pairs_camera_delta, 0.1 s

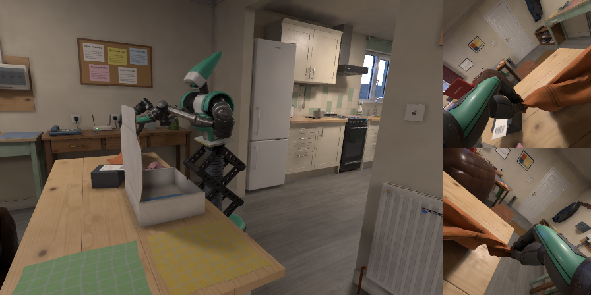R -628 -126 1570, -28 96 2, -77 -22 -60, 0, tips 15 42 125, 23 53 126, 5 51 125, -13 47 122, -28 49 109. L -454 -52 1250, -33 94 10, 89 27 38, 0, tips 16 -41 125, 22 -53 126, 7 -51 127, -13 -47 122, -28 -49 110. Base. Camera 1205, 3 -98 -21

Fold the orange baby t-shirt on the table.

R: position x=-18 y=-19 z=-13 rotation rx=-1.4 ry=+0.0 rz=+2.2 thumb thumb_x=+5 thumb_y=+39 thumb_z=-22 index index_x=-4 index_y=-24 index_z=-11 middle middle_x=+0 middle_y=-11 middle_z=-6 ring ring_x=+0 ring_y=+0 ring_z=+0 little little_x=+0 little_y=+0 little_z=+0 | L: position x=-19 y=-19 z=-14 rotation rx=-1.3 ry=-1.6 rz=+2.2 grip=+1 thumb thumb_x=+4 thumb_y=-41 thumb_z=-22 index index_x=-3 index_y=+24 index_z=-11 middle middle_x=-2 middle_y=+14 middle_z=-8 ring ring_x=+0 ring_y=+0 ring_z=+0 little little_x=+0 little_y=+0 little_z=+0 | base forward=+0 left=+0 turn_left=+0.0
